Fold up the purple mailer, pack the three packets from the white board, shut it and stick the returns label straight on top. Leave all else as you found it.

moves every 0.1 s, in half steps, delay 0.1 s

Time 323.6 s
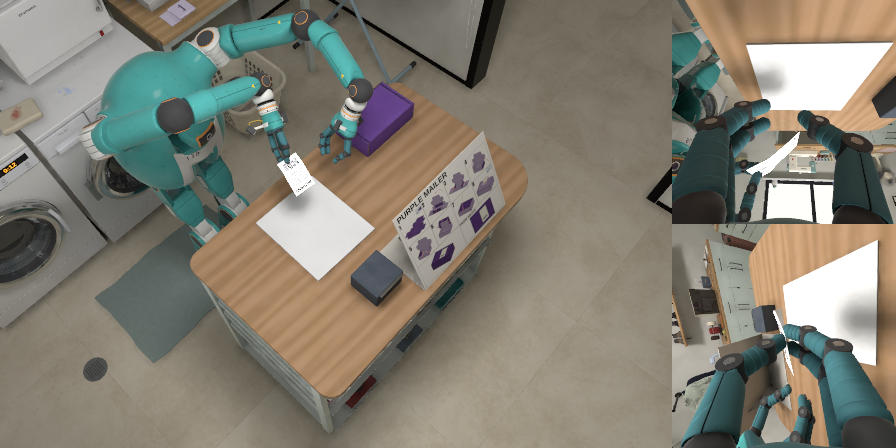C561 R448863509531562428461577550000t500495644i512506646m488508649e382800500 L482877522460585465566500425030t500524645i512477646m488477646e464821604

B503540505
B503539505
B502539506
B502539506
B503539506
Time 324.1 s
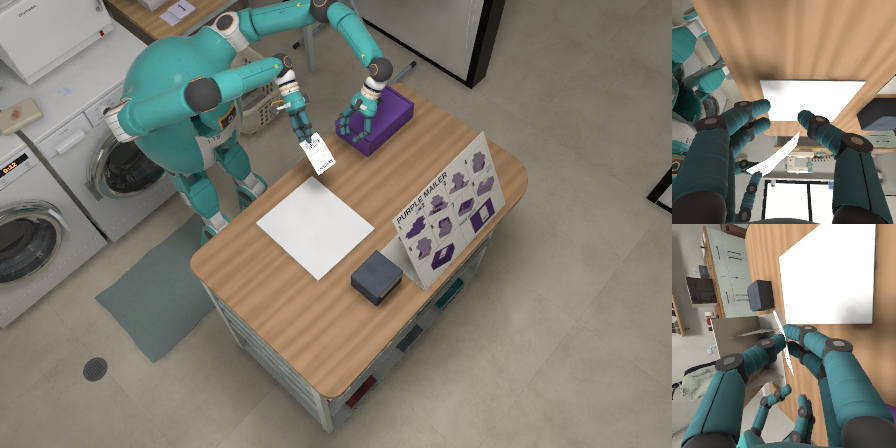C561 R464863527532563429459577549000t500495644i512506646m488508649e398800517 L497877542461585464568500427030t500524645i512477646m488477646e477821624

B503539506
B503538506
B502537505
B502536505
B502535505
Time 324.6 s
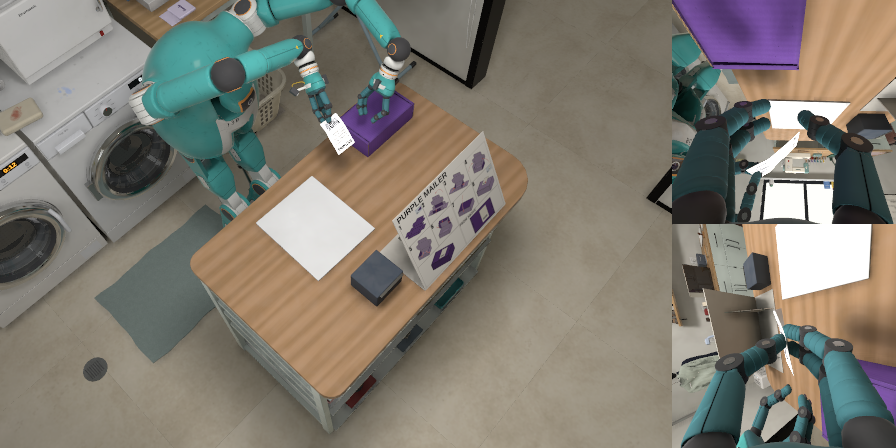C561 R478863546534563430458577548000t500495644i512506646m488508649e413800535 L512877561462585463570500428030t500524645i512477646m488477646e490821643

B503534505
B503533505
B502532505
B502531505
B502530504
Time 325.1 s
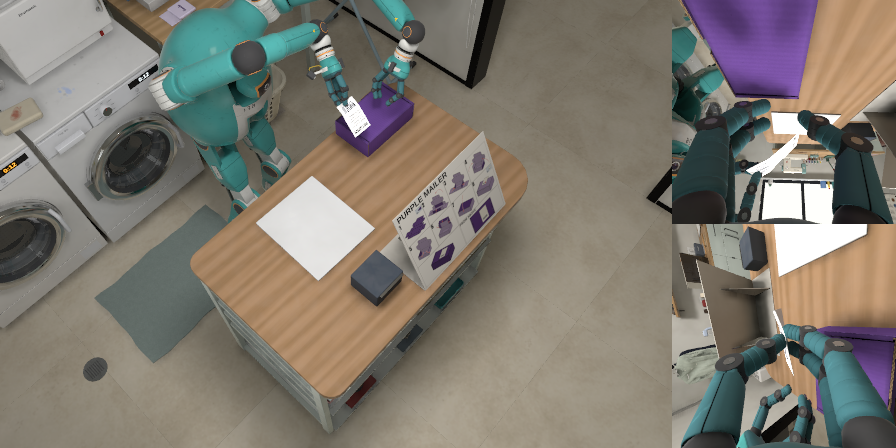C561 R491863563535563430457577548000t500495644i512506646m488508649e426800550 L524877579462585462571500430030t500524645i512477646m488477646e501821660

B502528504
B502526504
B502524504
B501523503
B501521503
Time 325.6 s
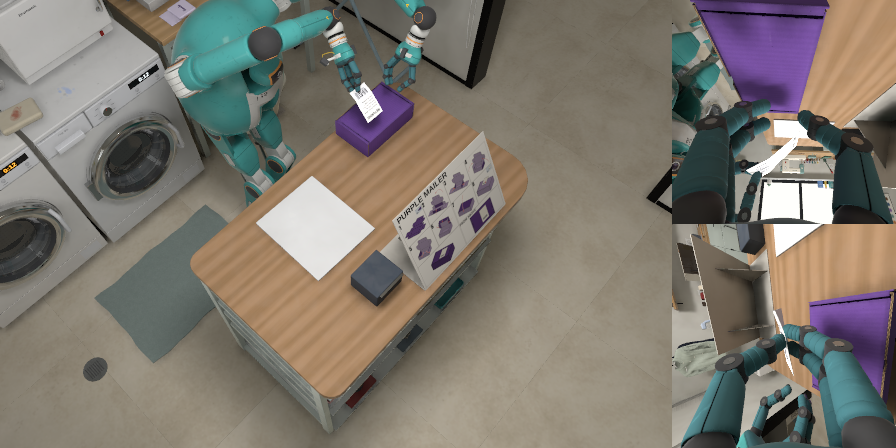C561 R501863577536563431457577547000t500495644i512506646m488508649e437800563 L534877593463585462572500431030t500524645i512477646m488477646e509821674

B502520503
B502518503
B501515502
B501513502
B501512502
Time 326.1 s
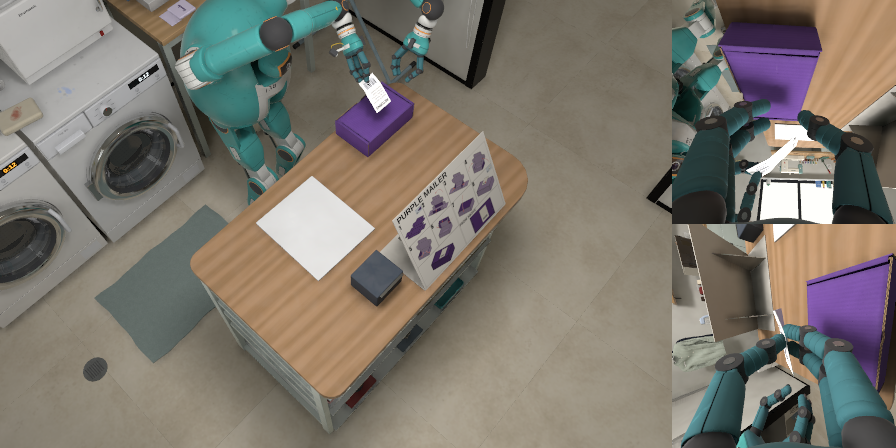C561 R508863586537563431456577546000t500495644i512506646m488508649e443800572 L541877603463585461573500432030t500524645i512477646m488477646e515821683

B500510501
B500507501
B500505501
B501503500
hold
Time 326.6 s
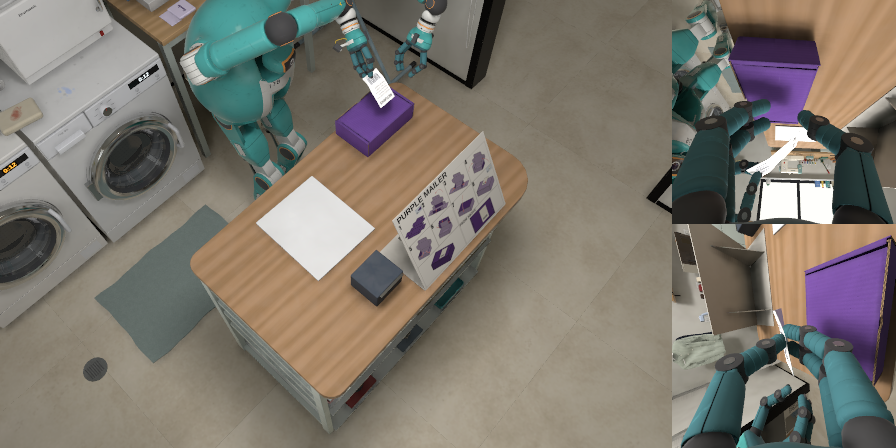C561 R511863591537563431456577546000t500495644i512506646m488508649e447800576 L544877608464585461573500432030t500524645i512477646m488477646e517821688

hold
hold
hold
Ri500484491
hold
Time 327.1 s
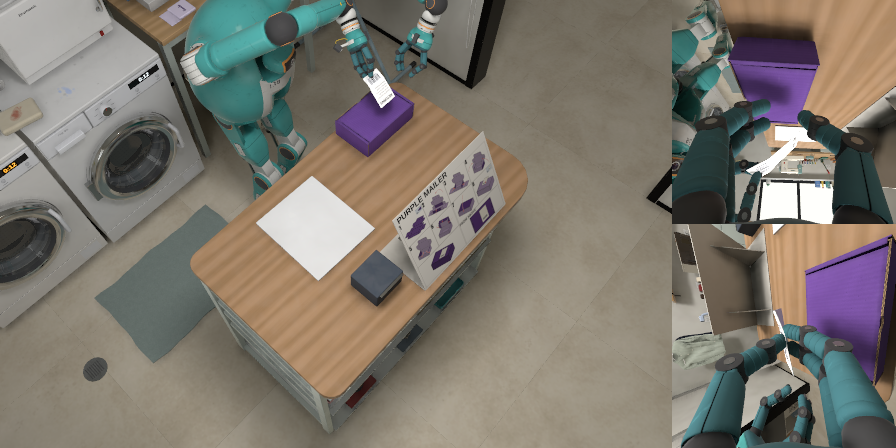C561 R511863591537563431456577546000t500495644i512506646m488508649e447800576 L544877608464585461573500432030t500524645i512477646m488477646e518821688

hold
R500534500508504499500 Lt500496500i500504500m500505500
R498566500515508496500
R498578500515508496500 Li500504500
R500572500510506498500 Lt500496500i500504500m500505500
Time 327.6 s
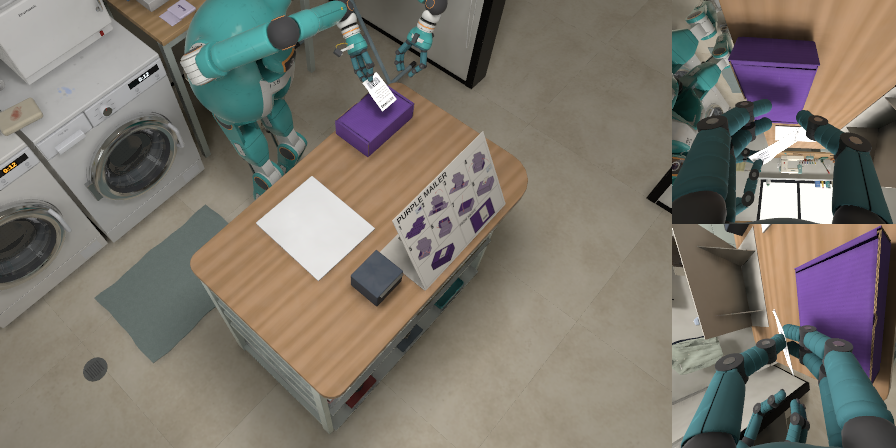C561 R511870591536566434459575552000t500495644i512506645m488508649e449804575 L544877608464585461573500432025t500521645i512480646m488480646e518821688

R498562502506502499500 Lt500496500i500504500m500505500
R496552501e510522503 L497502493t500496500i500504500
R495540503 L489520454497502504500t500496500i500504500m500505500
R493530505 L479538410495502505500t500496500i500504500m500505500
R493528505 L474548393493502505500t500496500i500504500m500505500
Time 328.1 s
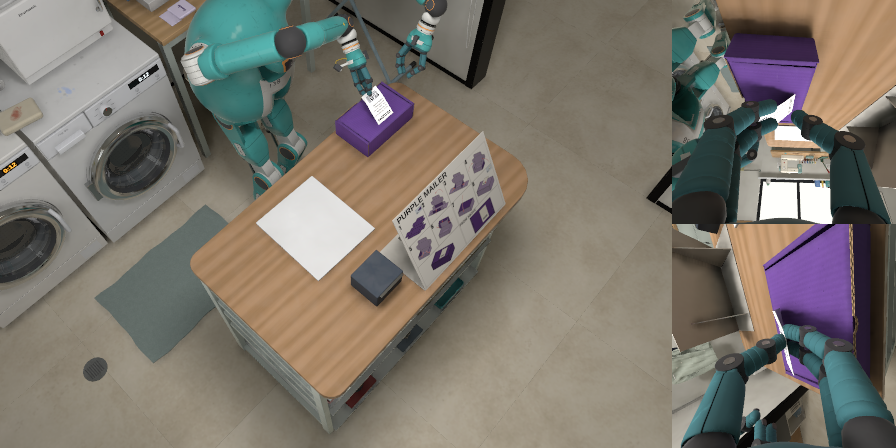C561 R510886592535568436461573556000t500495644i512506645m488508649e452812574 L543878604463584461573500431014t500516645i512485646m488486646e518822685

R495524505 L471546400493502505500t500496500i500504500m500505500
R495522507 L462542429t500496500i500504500m500505500
R493522505 L454538457t500496500i500505500m500505500
R493520505 L452536470t500496500i500505500m500504500
R495518503 L455538477t500496500i500505500m500503500
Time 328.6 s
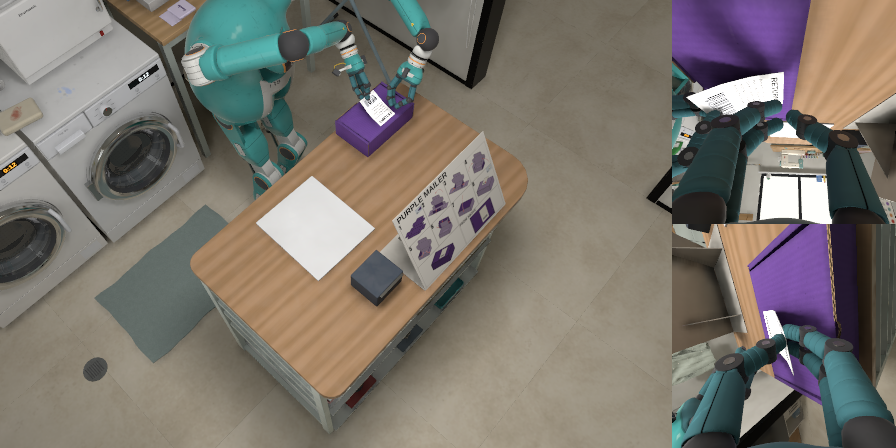C561 R509893593535569436461573557000t500495644i512506645m488508649e454816576 L533890581459581458572500430002t500510645i512490646m488493647e519831669

R498510502 L472534486t500496500i500504500
L489526494t500498499i500502499m500503499
L496522499t500493497i500505497m500507497
L500522502t500489495i500509496m500510496
L502514500t500489494m500510495
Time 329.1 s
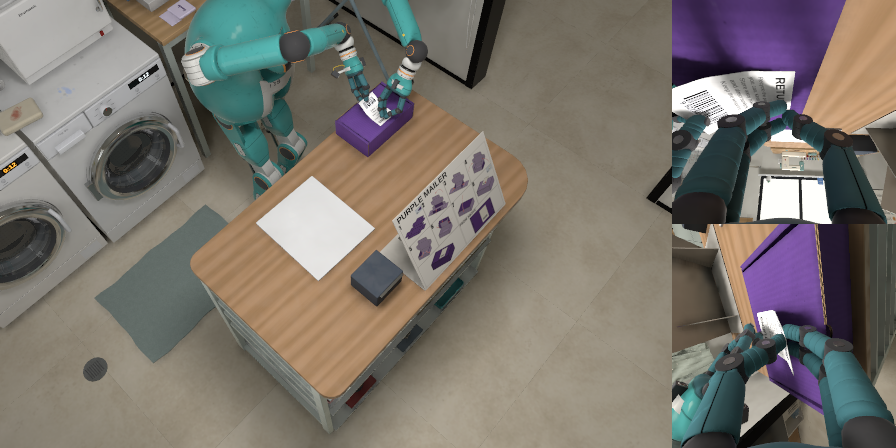C561 R508895594535569436461573557000t500495644i512506645m488508649e455817576 L526899578459581458572500430000t500506645i512496646m488496646e519833668

Lt500496498i500503499m500504498
Lt500501500i500500501m500501500
Lt500500501
Rt500509496i500488494m500493498 Lt500499500
Rt500503498i500496498m500498499
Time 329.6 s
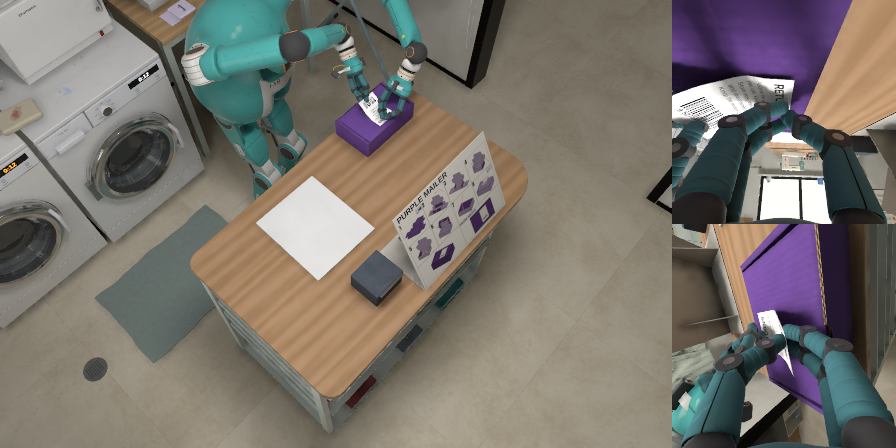C561 R508895593535569436461573557000t500495644i512506645m488508649e455817576 L526900578459581458572500430000t500506645i512497645m488497646e520834668

Rt500499500i500501500m500501500
Rt500498500i500502500m500502500
Rt500497500i500503500m500504500
Rt500496500i500504500m500505500
Rt500491501i500508500m500511498
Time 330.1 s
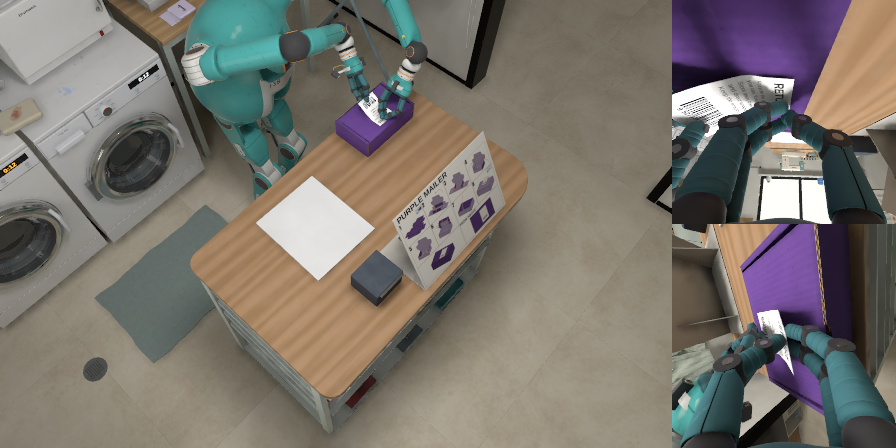C561 R508895594535569436461573557000t500493644i512509646m488509649e455817576 L526900578459581458572500430000t500506645i512497645m488497647e520834668

Ri500509500
Rt500494501i500509500m500509497
Ri500506500 Li500501500
Ri500501500
Rt500499500i500497500m500501498
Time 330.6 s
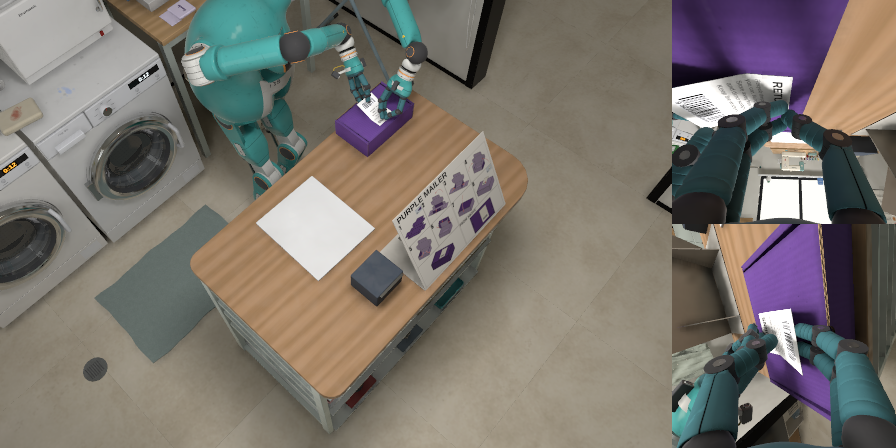C561 R508895593535568436461573556018t500484645i512520646m488519646e455817576 L526900578459581458572500430000t500506645i512496646m488497647e520834668

Ri500496500m500499498
Rm500498499
Ri500498500
Rm500498500
R497494506m500498500
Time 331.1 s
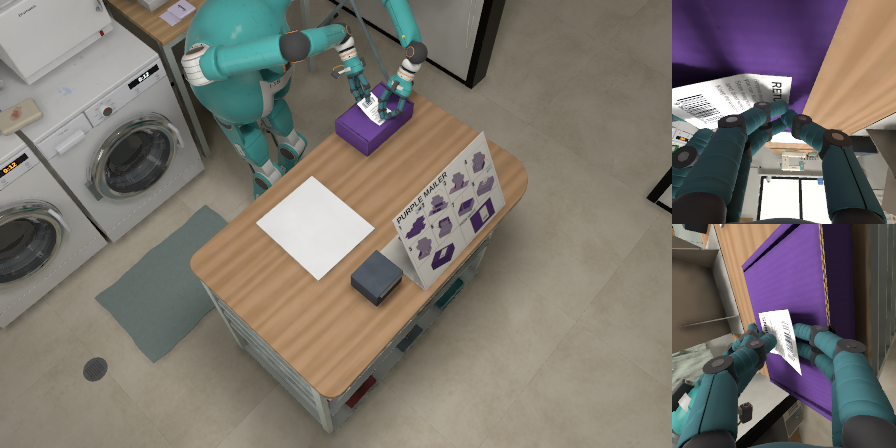C561 R508895593535568436461573556017t500483645i512517646m488518645e455817576 L526900578459581458572500430000t500506645i512496645m488497647e520834668

R493488509m500498501 L500508500e500496498
R485488516
R477490519502500500500
R467490517506498501500e492478499 L502508502
R459490502510494502500m500499500 L502506500502500498500
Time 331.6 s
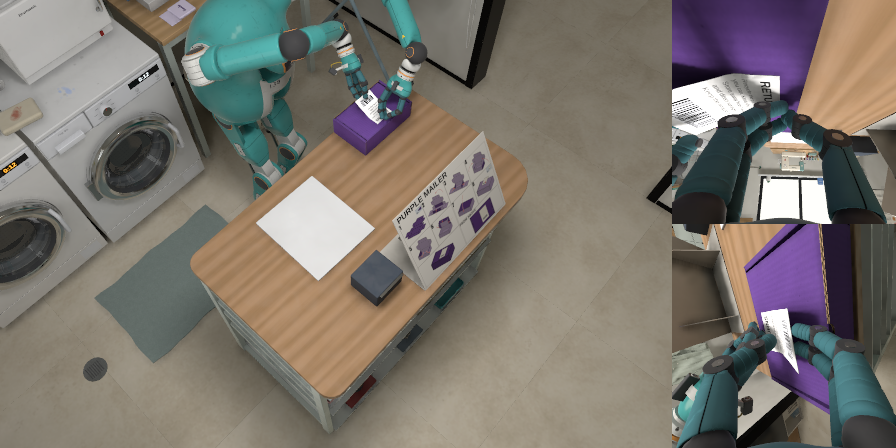C561 R505893596535569437461572557016t500483645i512516646m488516647e454816577 L526900578459581458572500430000t500506645i512496645m488497647e520833668

R452484470520486503500 L500504498519500483500
R444478443529480507500 L500502498537500467500
R438476430535478509500 L501502496545500460500
R438476428535476509500 L500502498543500460500
R440476432535476507500 L502508500536500463500
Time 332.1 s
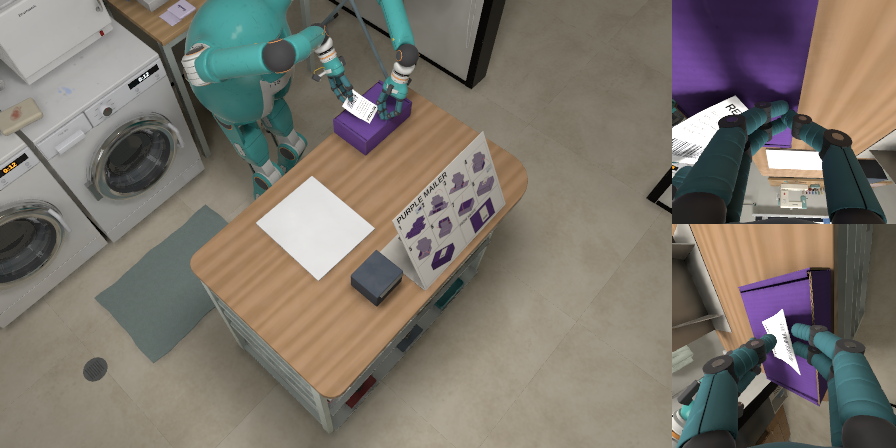C561 R491888588541581458450558564016t500483645i512516646m488516647e443806552 L526900578477595477572501430000t500506645i512497645m488497647e515823658

R440476432535476507500 L501512504531500470500
R442478430535476507500e355512375 L492512511521500483500
R447480435533478507500 L481510521509500493500t500494498i500504499m500505498
R470486461520488503500 L473510528504500499500t500489495i500507497m500508496
R492494489506496501500 L473510528i500508496
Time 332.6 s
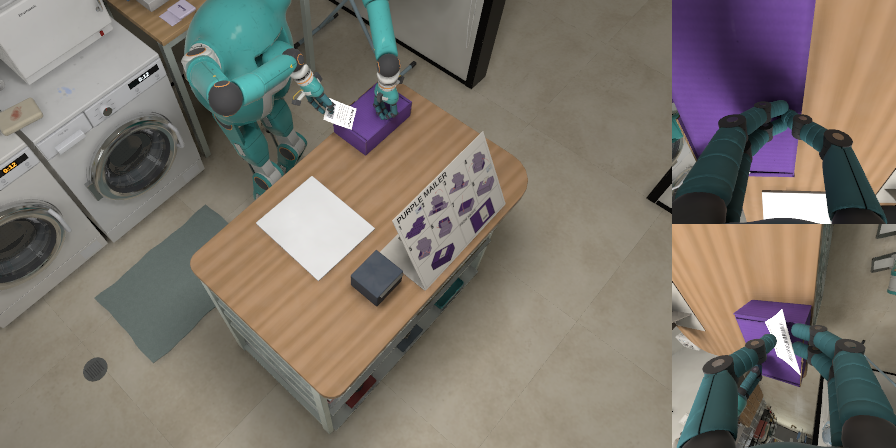C561 R474882570541591497432533565016t500483645i512516646m488516647e407807516 L525901580500600499572499431000t500506645i512497646m488498646e508815648

L485510518i500507497
Li500507497
R500500498 L495508503t500490495
hold
Rm500501500
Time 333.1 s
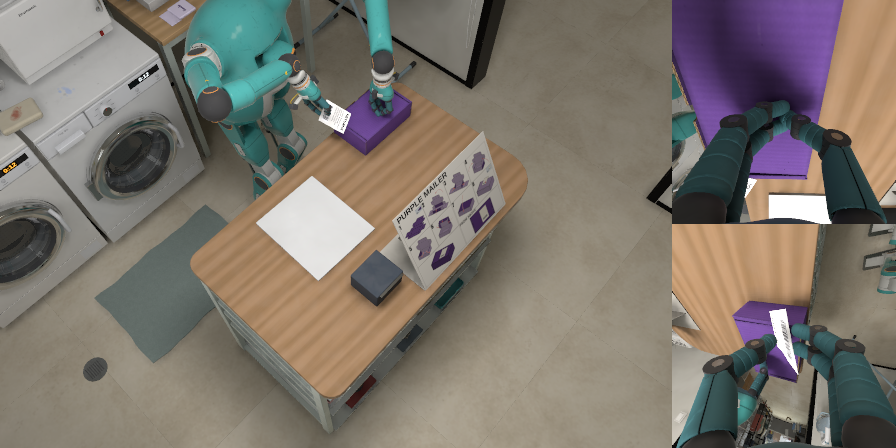C561 R473882569541591500431531565016t500483645i512516646m488516647e403808514 L522901583501600500572499431000t500504644i512498645m488499646e508813650

hold
R500500498
hold
hold
hold
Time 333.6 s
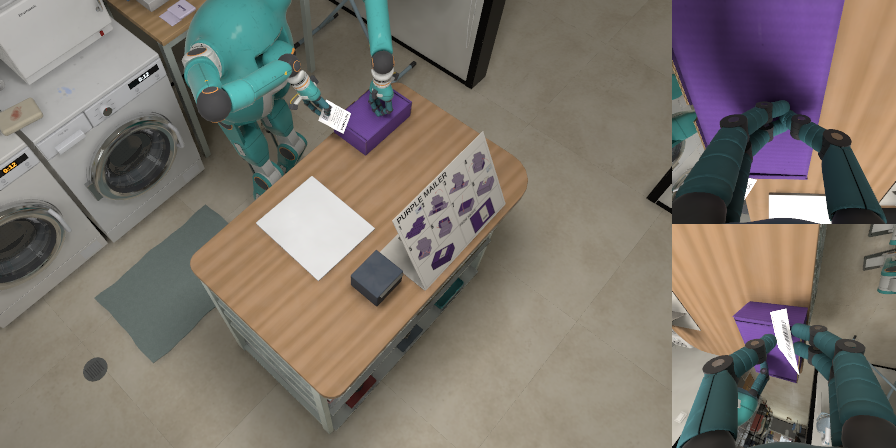C561 R473882568541591500431531565016t500483645i512516646m488516647e403808514 L522901583501600500572499431000t500504644i512498645m488499646e508813650

R498478500t500504500i500496500m500495500 L497488504t500492496i500505497m500505497
R494456499 L501468506497500504500t500500499i500497499m500497499
R494448501i500496500m500495500 L520444525486500512500t500510501i500489501m500489501
R497450504498502502500t500504500i500495500m500495500 L541438551476500523500t500513501i500487501m500486501e526490595
R518454515492508501500t500504500m500495500 L558440572469500532500t500512502
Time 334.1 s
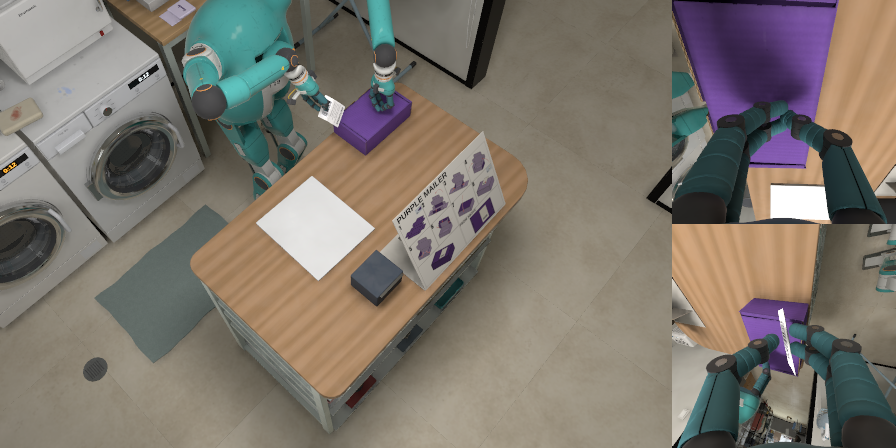C561 R472874568541591500431532565009t500487645i512513646m488512647e399805514 L524895586497600496572499431000t500505644i512495645m488496645e509810656

R538462528484512498500t500504500i500495500m500495500 L568442583464502535500
R555476537476516496500t500504500i500495500m500495500e582454571 L573446588462502537500
R564486542470520495500t500504500i500495500m500496500 L566448581462500535500m500499500
R568492545469522493500t500502500i500498500m500499500 L539468550476500523500
R566498545469520493500t500505498i500497498m500496498 L514488516
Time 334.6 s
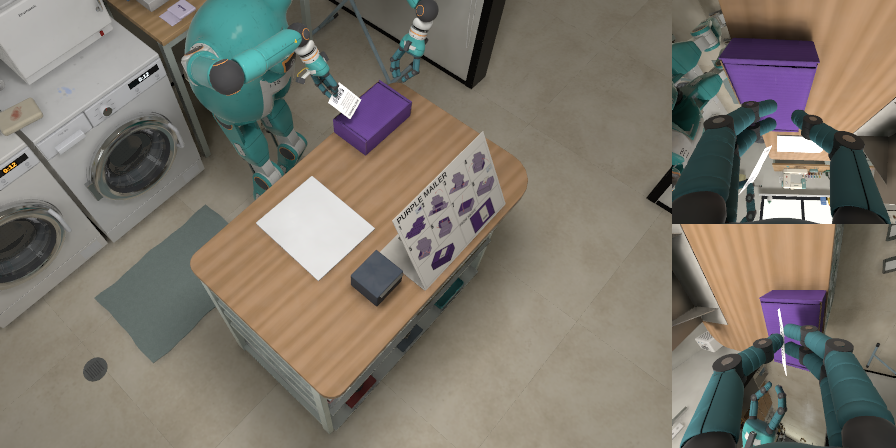C561 R483865575541589479440544567000t500491645i512507647m488506647e416795529 L541878606466587465572500430016t500517646i512484646m488484647e517818687

R563512540471520493500t500510494i500492496m500491495
R559526537475518494500t500515492i500489494m500488494
R555536537477516494500t500514493e565520601
R551542534479514495500i500489495m500489495e558528598 L500502500
R548544532479514495500
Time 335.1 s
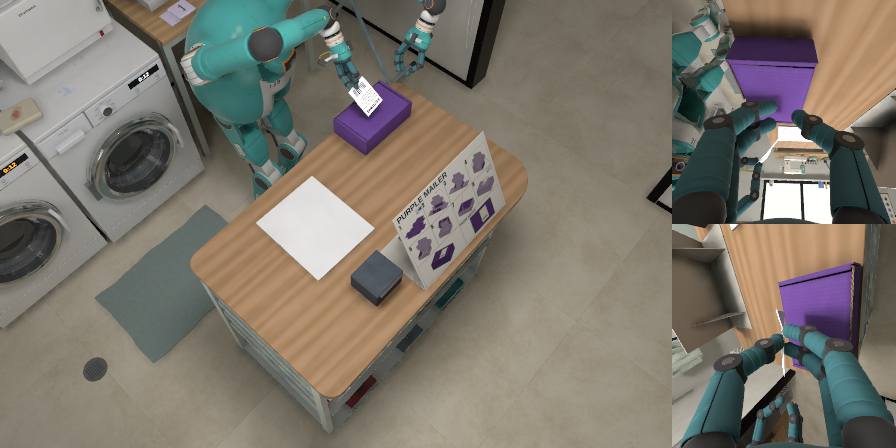C561 R500869586538577450454563563000t500493644i512506646m488505646e439795559 L542877608463585462572500430016t500517646i512484646m488484647e517819688

R542544529481512495500
R528526518488506496500
hold
hold
hold
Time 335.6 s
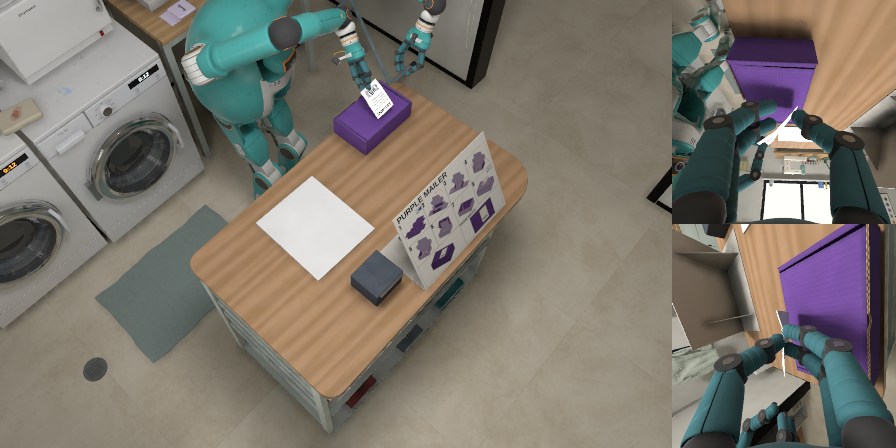C561 R509877591535569436461573557000t500493644i512506646m488505646e449804575 L542877608463585462572500430016t500517646i512484646m488484647e517819688

R503512494491490509500
R505524491481484517500
R505532493486488512500
R503532496
R496526501
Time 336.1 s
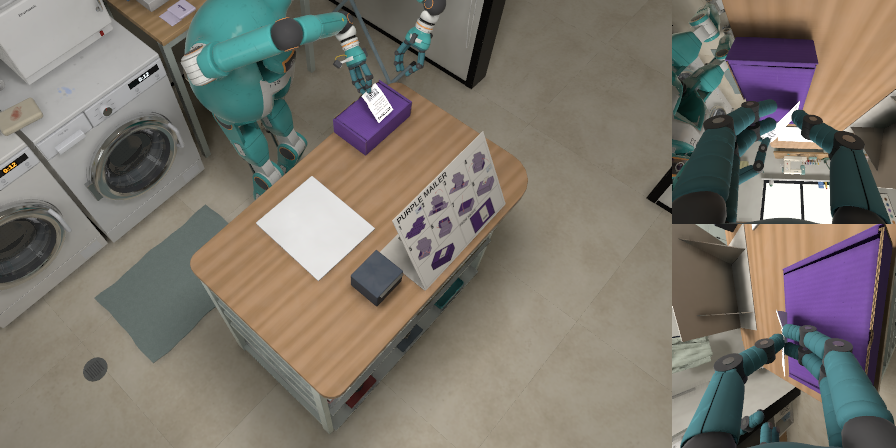C561 R510881590535566433451573547000t500493644i512506646m488505646e450806577 L542877608463585462572500430016t500517646i512484646m488484647e517819688

R491522507
R488522510502500502500
R488522510503500505500 L499504494500500502500
R491522509507500507500 L490524458506500513500
R493524507509500509500 L480544420512500524500
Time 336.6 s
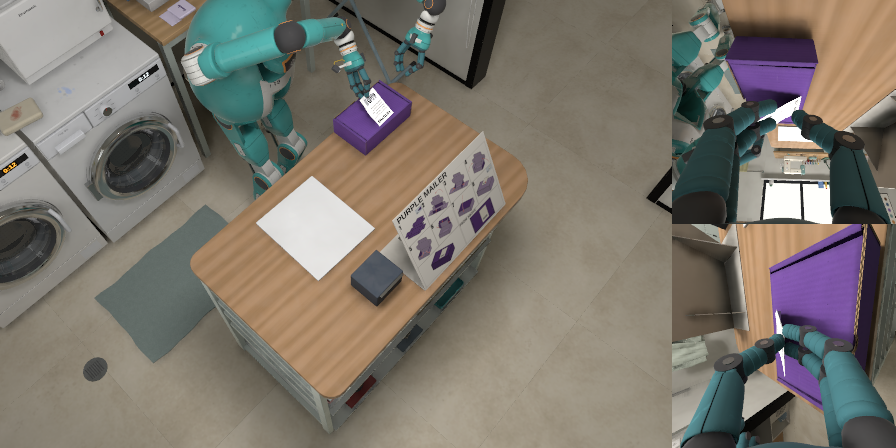C561 R508888591534567434450572548000t500493644i512506646m488505646e452810577 L542877608463585462572500430016t500517646i512484646m488484647e517819688

R495524503512500512500e503510490 L474554407514500526500
R495522503516500517500 L468550416510498524500
R495516503515500519500 L458542447506498515500
R497516504517500519500 L451538474
R500512502517500519500 L451532486500500500500
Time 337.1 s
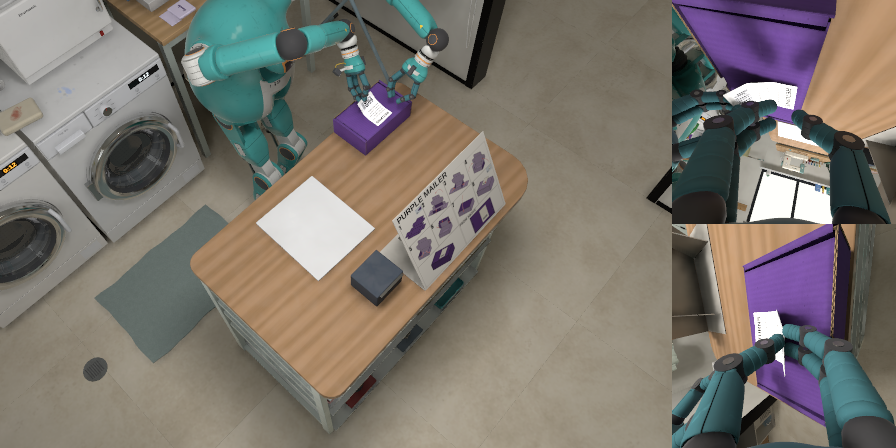C561 R506894593525578443441559556000t500493644i512506646m488505646e453813573 L533889588446579470570522432016t500517646i512484646m488484647e518832662

R500512500516500517500 L453530491
R500506500509500509500 L467528493e501496506
R500502500 L484524498
L494520499
L498520502
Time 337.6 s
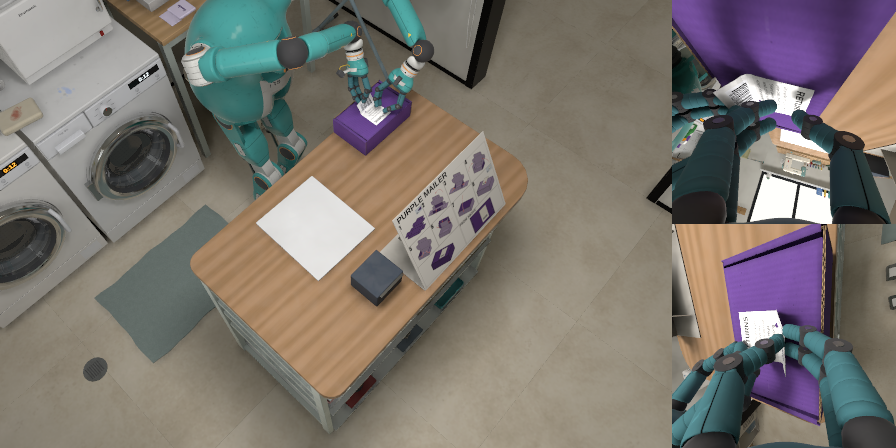C561 R506896593515586452436546561000t500493644i512506646m488505646e453816569 L523897585446579470570522432016t500517646i512484646m488484647e519831665

L498518500
L498518500
hold
hold
Rt500510495i500492497m500491496 Lt500503501
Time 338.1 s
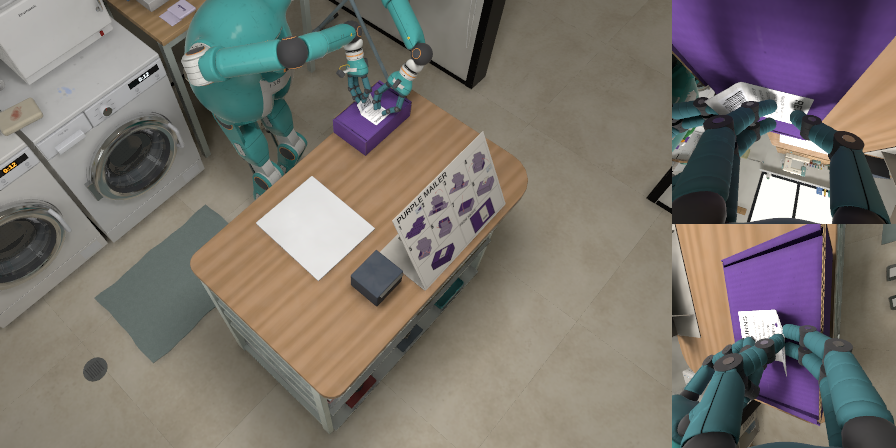C561 R505896594515586452436546561000t500493644i512506646m488505646e453816569 L523900585446579469570521432014t500515645i512484646m488484647e519833665

Rt500503499i500497499m500497499
Rt500499500i500501500m500501500 L497512504t500504502
Rt500498500i500502500m500502500
Rt500497500i500503500m500504500
Rt500496500i500504500m500505500 Lt500505502
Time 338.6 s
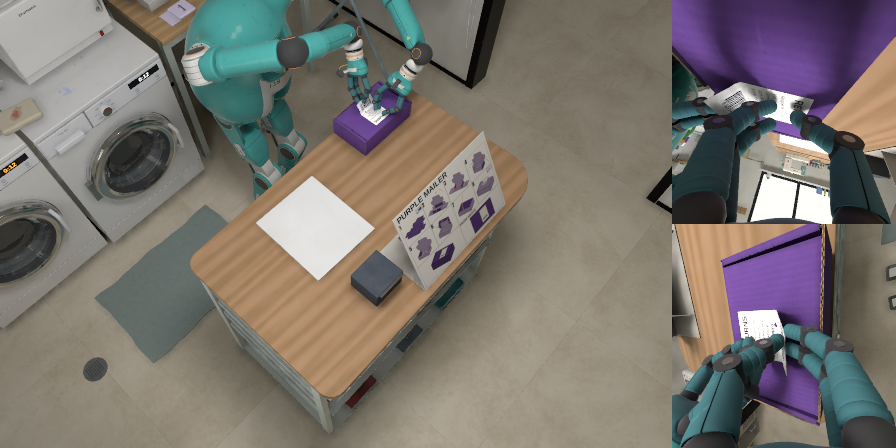C561 R505896594515586452436546561000t500492645i512508646m488506646e453817569 L523900585446579469570521432014t500515644i512484646m488484647e519833665

Rt500489500i500511500m500514500
Rm500515500 Lt500506503
Rt500492501i500508500m500515500
Ri500504500m500511500 Lt500507503
Rm500509501 Lt500508503
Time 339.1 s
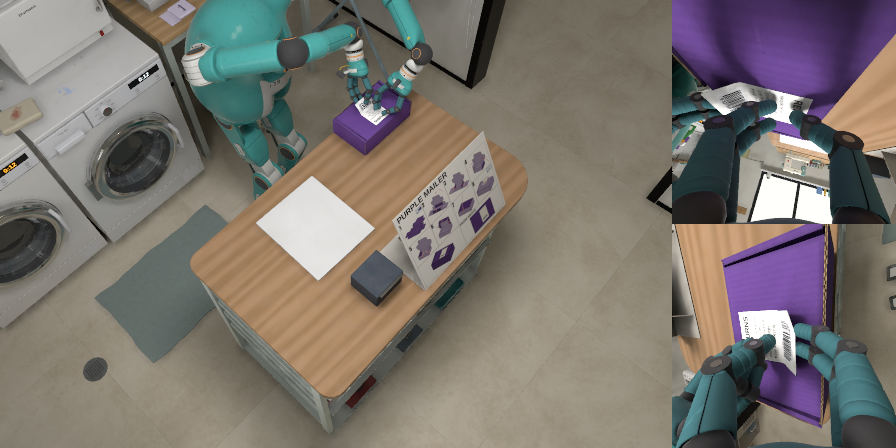C561 R506897593515586452436546561020t500481645i512520647m488518646e453817569 L523900585446579469570521432013t500514645i512484646m488484647e519833665

hold
Ri500499500m500500501 Lt500509503
Rm500495500 Lt500509503
Rm500493500 Lt500510503
hold
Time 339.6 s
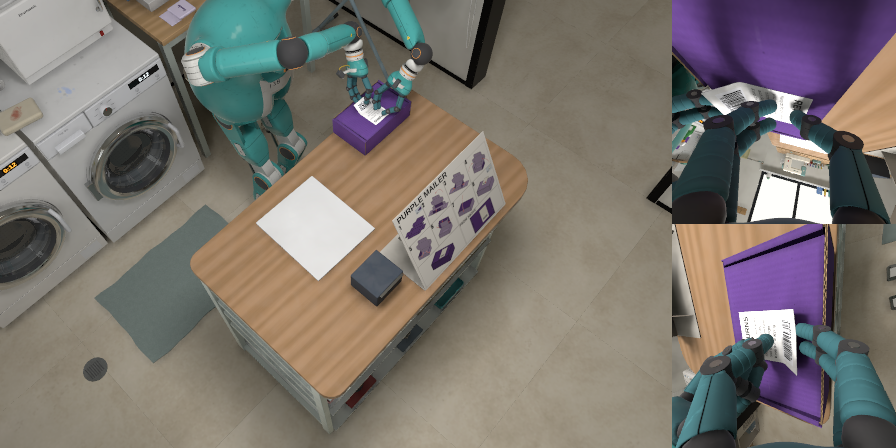C561 R505897593515586452436546561025t500480646i512520647m488524647e453817569 L523900585446579469570521432014t500515645i512484646m488484647e519833665

R497498504
R493496507i500499500 Lt500510503
R491496509
R493498507 Lt500511503
R495498505 Lt500511504
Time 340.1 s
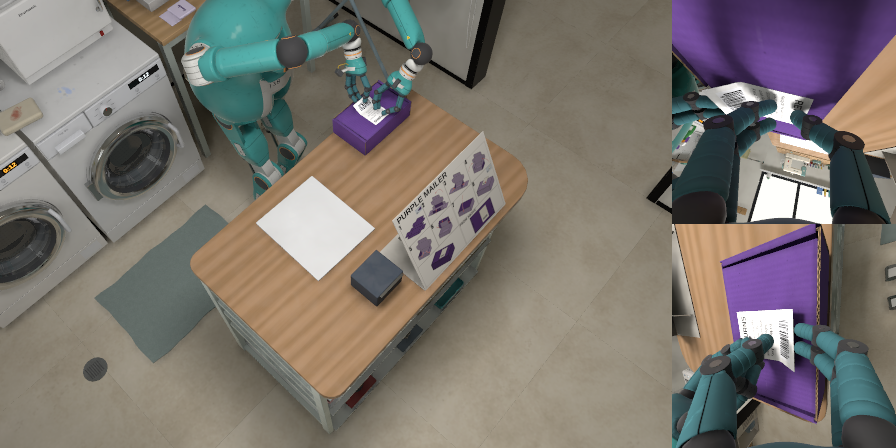C561 R504896595516586452436546561022t500480646i512519647m488519647e453816569 L523900586446579470570521432015t500516645i512484646m488484647e519833665

R495498505
R495500503
L500514500
Lt500512503
L500514500
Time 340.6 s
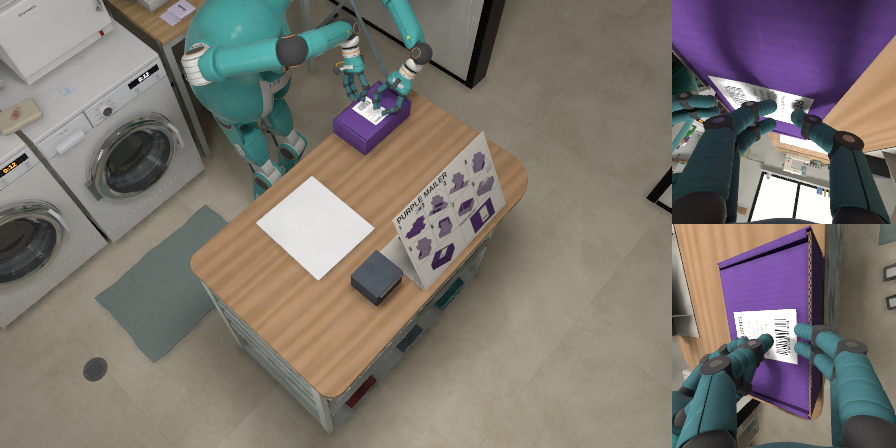C561 R502896596516586452436546561022t500480646i512519647m488519647e453815570 L523900586446579470570521432015t500516645i512484646m488484647e519833665

hold
R502500498
Lt500513504
R505500497
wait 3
R484488483504498499500 L500502500t500498501i500504500m500505500
